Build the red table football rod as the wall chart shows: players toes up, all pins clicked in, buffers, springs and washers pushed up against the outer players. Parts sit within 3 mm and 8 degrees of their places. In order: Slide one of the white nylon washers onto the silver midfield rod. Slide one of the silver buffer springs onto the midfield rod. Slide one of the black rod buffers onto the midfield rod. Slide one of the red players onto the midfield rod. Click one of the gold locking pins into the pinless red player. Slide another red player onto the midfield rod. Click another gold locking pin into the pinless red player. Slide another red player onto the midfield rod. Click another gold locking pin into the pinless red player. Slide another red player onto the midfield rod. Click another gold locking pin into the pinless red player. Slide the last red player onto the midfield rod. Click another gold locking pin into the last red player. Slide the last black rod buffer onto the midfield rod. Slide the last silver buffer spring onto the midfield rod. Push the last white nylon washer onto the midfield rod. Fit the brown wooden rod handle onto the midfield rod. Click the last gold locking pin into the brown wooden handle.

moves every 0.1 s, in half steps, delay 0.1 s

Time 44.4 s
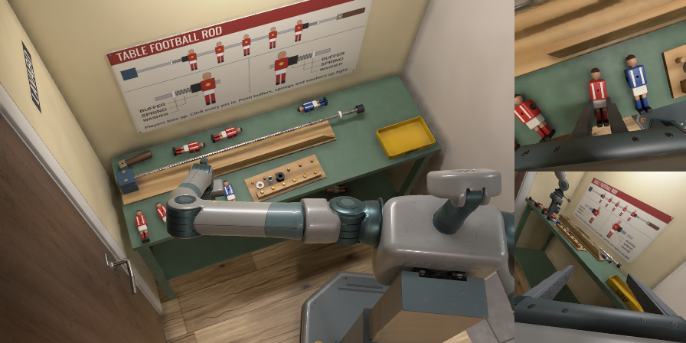C562 R649918447426512566554452569128e719908320 L454945446500600500598500518027e454819384

L502440500e502484464
L508394504e505470444
L518362507e507464438
L533344518500498500500e507468442
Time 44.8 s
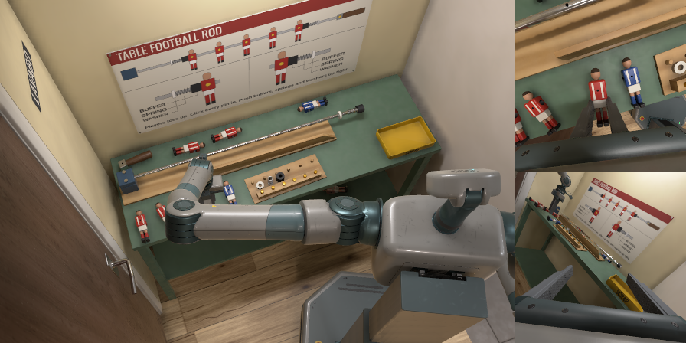C562 R649918447426512566554452569128e719909320 L455934446500600500598500519027e454817380

L553346529e506476462
L582368546500496500500e500498494
L607400561
L628436576498496500500
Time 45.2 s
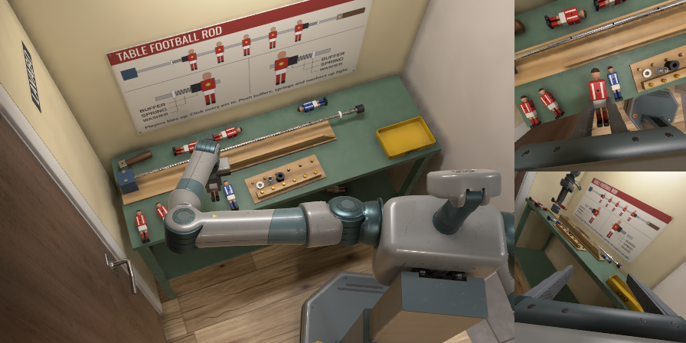C562 R649918447426512566554452569128e719908320 L464911451500600500598500520027e455812372

L642468585498496500500
L648488589
L650496590500496498500
L652498590500496498500
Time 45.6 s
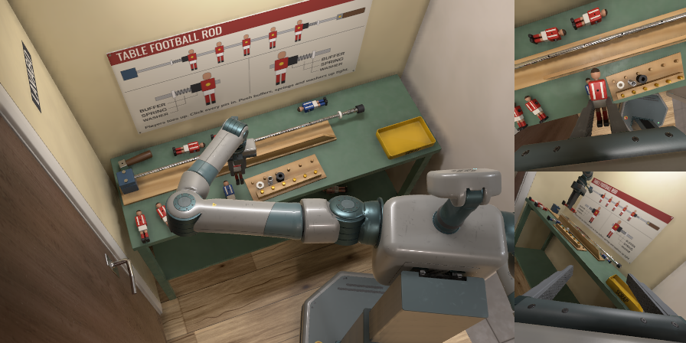C562 R649918447426512566554452569128e719908320 L486905465499600499598501522027e454818386

L652498590502496498500
L652498590500496500500
L652498590500496500500
L652498590500496498500
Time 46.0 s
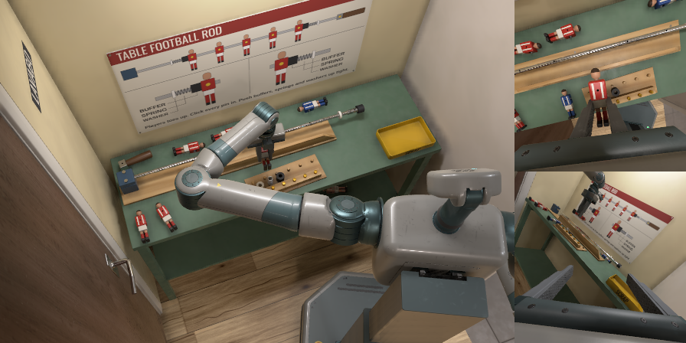C562 R649918447426512566554452569128e719908320 L512905481500600499597501525027e459832417

L652498590502496498500e574548658
L652500588502496498500
L652500588502496500500
L652498588502496500500
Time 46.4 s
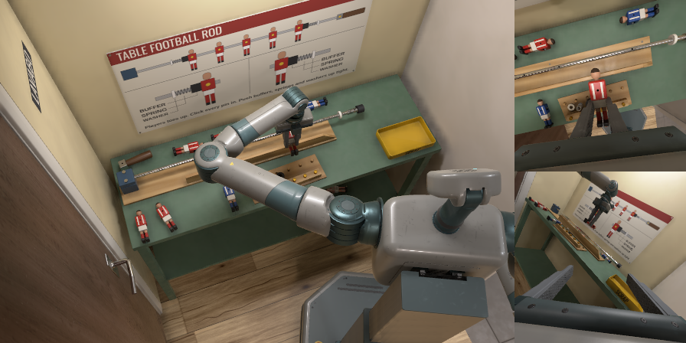C562 R649918447426512566554452569128e719908320 L533905494500600499596500527027e468838436

L652498590502496500500
L652498590500496500500
L652498588500496500500
L652498588502496500500e635510609
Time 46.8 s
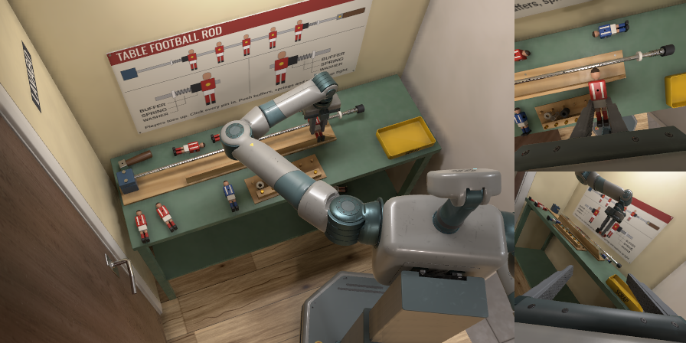C562 R649918447426512566554452569128e719908320 L557905508500600498596500529027e486843458

L652498588502496500500e639502599
L650496588502496498500
L650498588502496498500
L650502588502496498500
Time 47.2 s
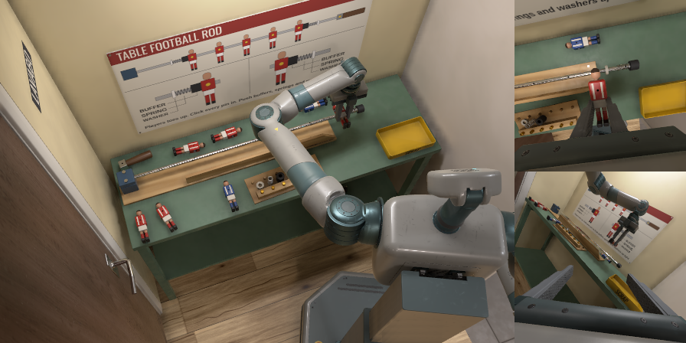C562 R650918447426512566554452569128e719908320 L582905523500600498595500531027e508845476

L648510587502496500500
L640534583
L626562576504496500500
L597596559
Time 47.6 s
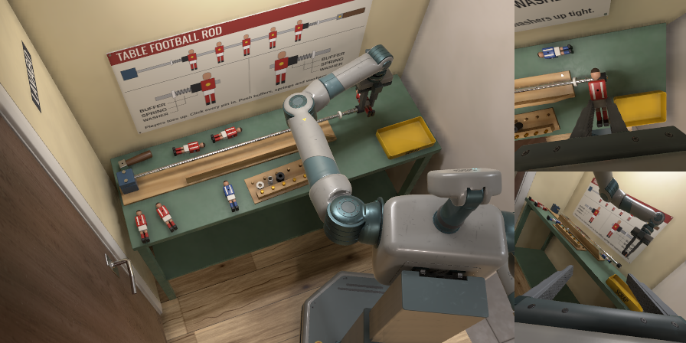C562 R650918447426512566554452569128e719908320 L605908537500600497594501533027e535845486

L564616539e592546503
L533614520
L511596511
L502562502
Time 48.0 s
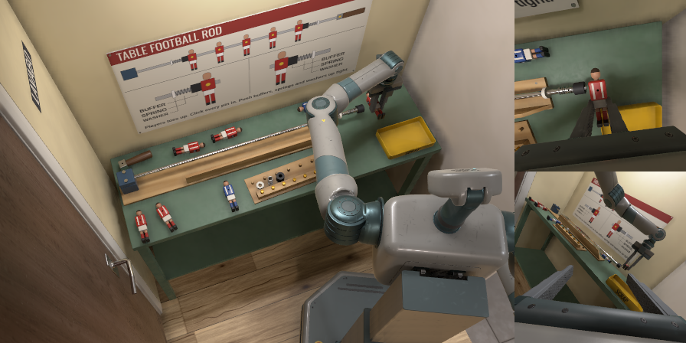C562 R650918447426512566554452569128e719908320 L616925543500600498594500534027e553851488

L498534500
hold
hold
hold
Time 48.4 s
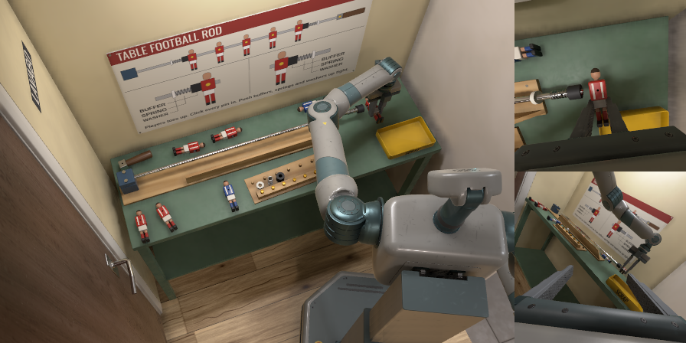C562 R650918447426512566554452569128e719908320 L616931543500600499594500534027e554855487

hold
hold
hold
L496498498
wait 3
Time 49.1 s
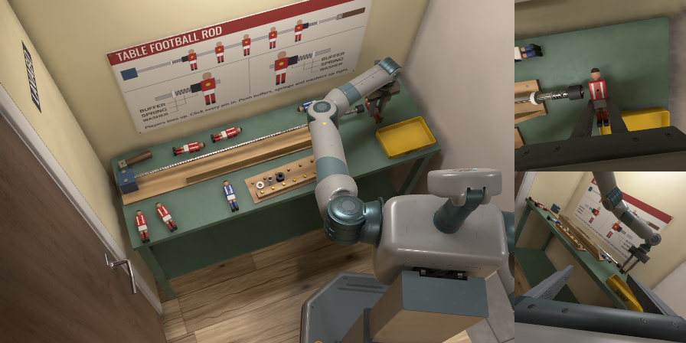C562 R650918447426512566554452569128e719908320 L616931544500600499594500534027e554856487

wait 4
L490498494
L483498489
L475498487
L465498486
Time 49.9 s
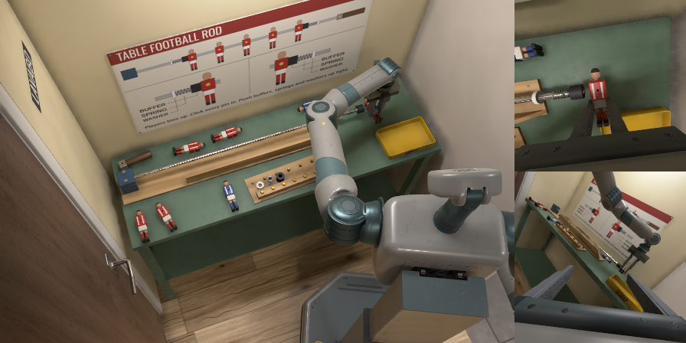C562 R650918447426512566554452569128e719908320 L615931543500600499594500534027e552856486

L443498479
L417500470
L384500456e375502472
L358500447e354498461
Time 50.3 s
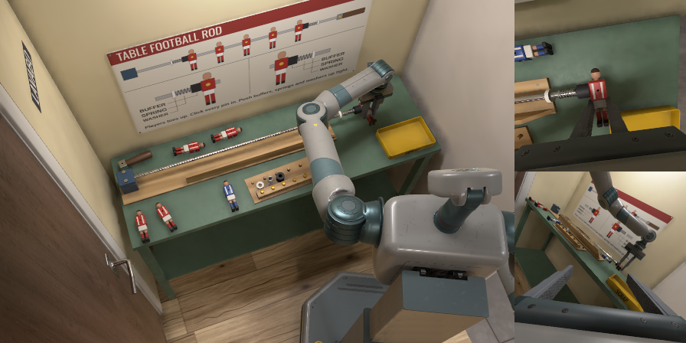C562 R650918447426512566554452569128e719908320 L607931540500600499594500534027e543857485

L343500440
L337500438
L335498438
L335498438
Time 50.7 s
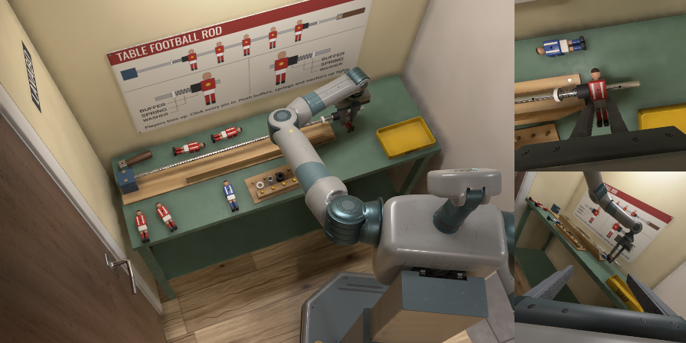C562 R649918447426512566554452569128e719908320 L584931532501600500594499534027e519857478

L335500438e364480417
L335500438e372472414
L337500438
L337498438
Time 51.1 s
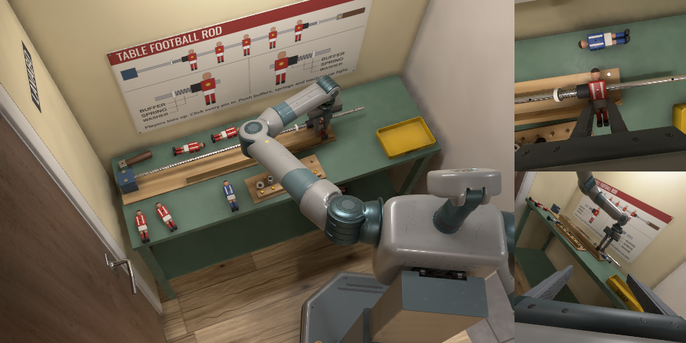C562 R650918447426512566554452569128e719908320 L554931521501600500594500534027e491853461

L337498438
L335498438
L337498438
L337498438
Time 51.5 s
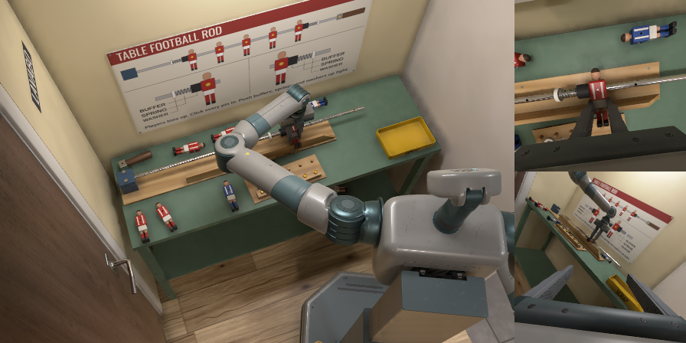C562 R649918447426512566554452569128e719908320 L528931512501600499594500534027e475848444

L337500438
L337498438
L337498438
L337498438
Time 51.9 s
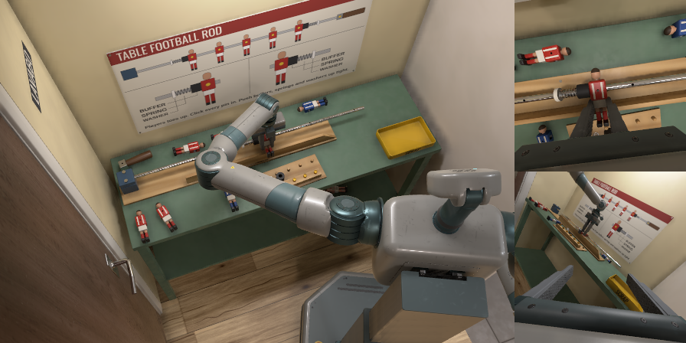C562 R649918447426512566554452569128e719908320 L505931503501600499594499534027e466844431

L337500438
L337500438
L337500438
L339500440
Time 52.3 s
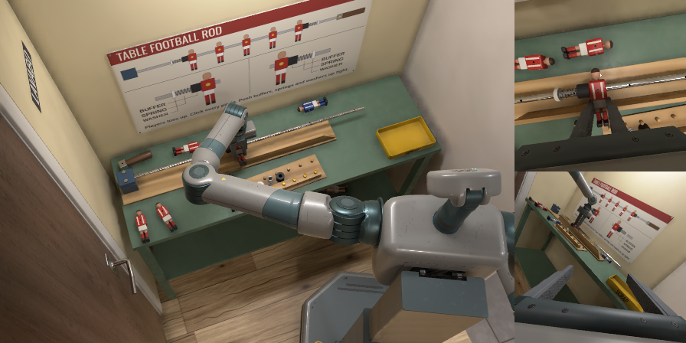C562 R649918447426512566554452569128e719908320 L479931494501600499594499534027e459837416

L353500445
L370500449
L398500461
L423500470
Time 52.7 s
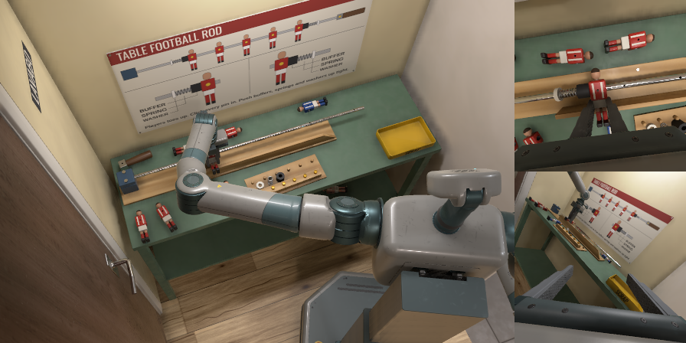C562 R649918447426512566554452569128e719908320 L455931485501600499594499534027e456832407

L449500477
L465498484
hold
L488498493
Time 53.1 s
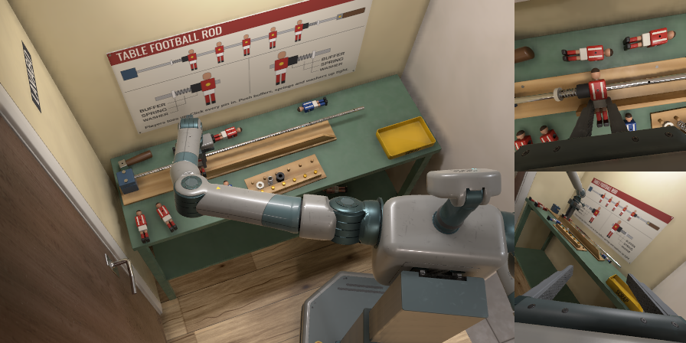C562 R649918447426512566554452569128e719908320 L444931481501600499594499534027e456830405

hold
hold
hold
L502500498500500500515
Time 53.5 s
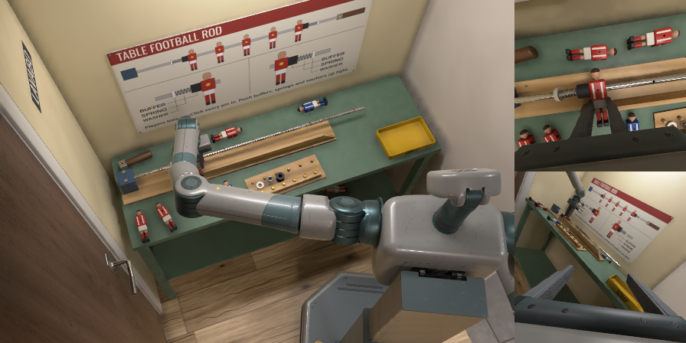C562 R649918447426512566554452569128e719908320 L443931481501600499594500534027e456830404

hold
hold
hold
L502494500
L502472500
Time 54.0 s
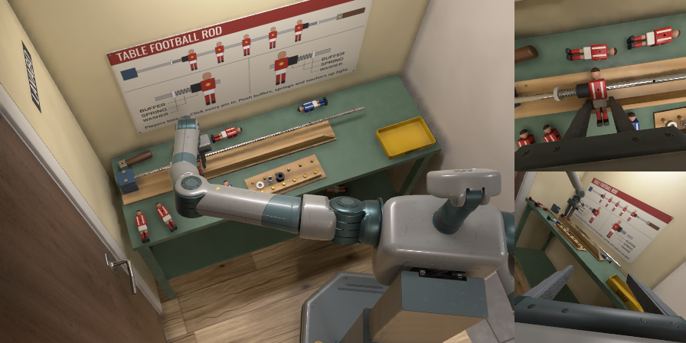C562 R649918447426512566554452569128e719908320 L443931481501600499594500534042e456830404

L504444498
L508426496
L522422491
L561446477
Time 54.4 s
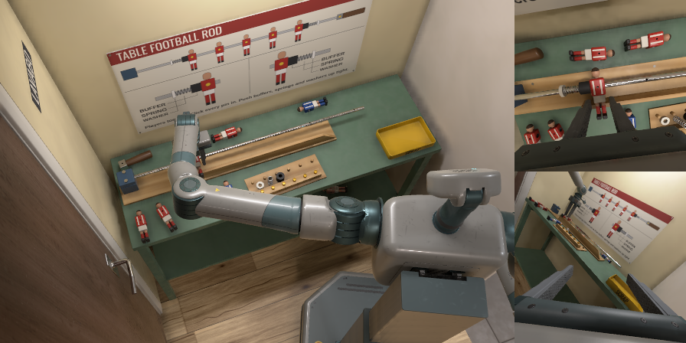C562 R649918447426512566554452569128e719908320 L443923481501600499594500534042e455828402

L600474461498500500480
L633502453
L647516447500500500500
Re500500502 L653524444e497494478
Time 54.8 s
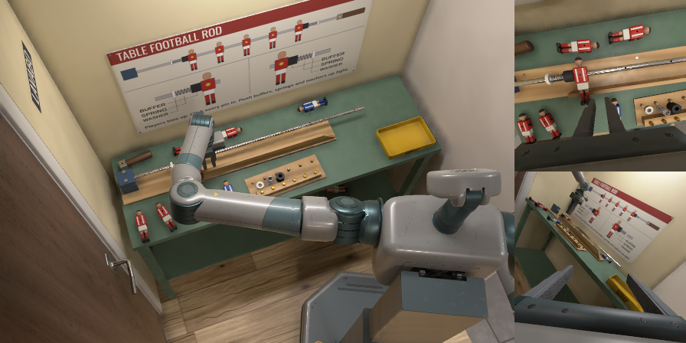C562 R649918447426512566554452569128e719908320 L459919475500600499594500534022e454823397

L655526444
L655528444
L653530444500500498500
L645534447
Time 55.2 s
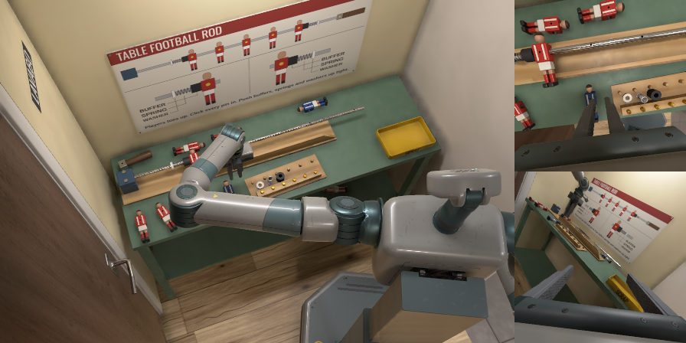C562 R649918447426512566554452569128e719908320 L483923466499600499594501534022e454823394

L631538452
L596544465
L561548477500500498500
L531536488
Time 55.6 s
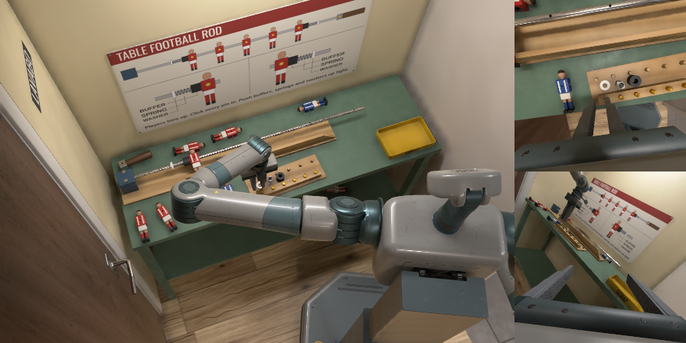C562 R649918447426512566554452569128e719908320 L502929459500600500594501534022e454826398

L514522493
hold
hold
hold
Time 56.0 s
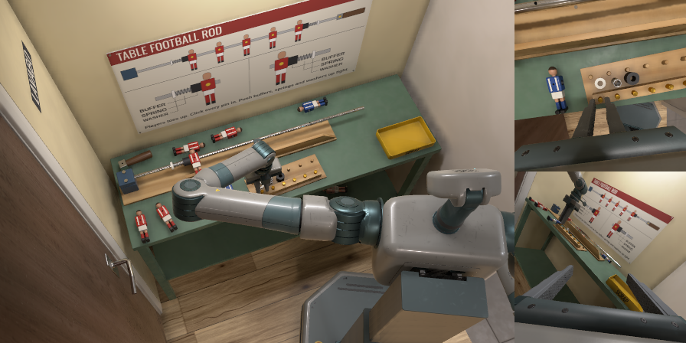C562 R649918447426512566554452569128e719908320 L504933458500600500594500534022e455828401

hold
hold
hold
L502500500
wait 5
L500508500
L500518502
L500526502
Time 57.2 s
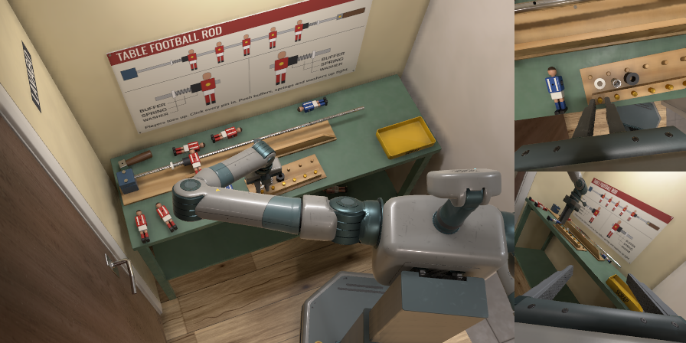C562 R649918447426512566554452569128e719908320 L505933459500600500594500534022e455829401

L500526500
L502518500
L502510500502500500478
hold
